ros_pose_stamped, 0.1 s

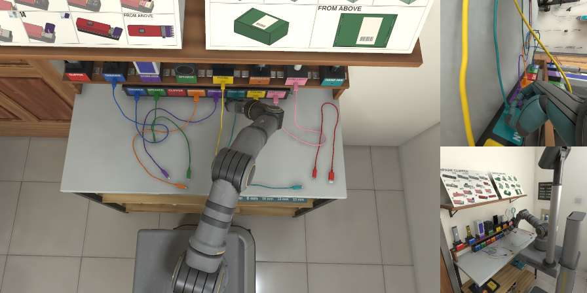R 626 -90 35, 71 1 -70, -3 100 -1, 0, tips 14 34 89, 17 42 90, 6 37 59. Base. Camera 117 -52 1145, 29 1 -96, 2 -100 0
pose: {position: {x: 0.6264, y: -0.0897, z: 0.0346}, orientation: {x: -0.015, y: 0.923, z: 0.001, w: 0.385}}
gripper: {position: 0.0000}
thumb: {thumb_x: 0.0144, thumb_y: 0.0341, thumb_z: 0.0887}
index: {index_x: 0.0167, index_y: 0.0420, index_z: 0.0903}
middle: {middle_x: 0.0055, middle_y: 0.0369, middle_z: 0.0590}
base: {forward: 0.0000, left: 0.0000, turn_left: 0.000}

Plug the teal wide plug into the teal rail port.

pose: {position: {x: 0.6235, y: -0.0887, z: 0.0351}, orientation: {x: -0.015, y: 0.923, z: -0.001, w: 0.385}}
gripper: {position: 0.0066}
thumb: {thumb_x: 0.0144, thumb_y: 0.0231, thumb_z: 0.0917}
index: {index_x: 0.0157, index_y: 0.0550, index_z: 0.0923}
middle: {middle_x: 0.0055, middle_y: 0.0369, middle_z: 0.0620}
base: {forward: 0.0002, left: 0.0000, turn_left: 0.000}
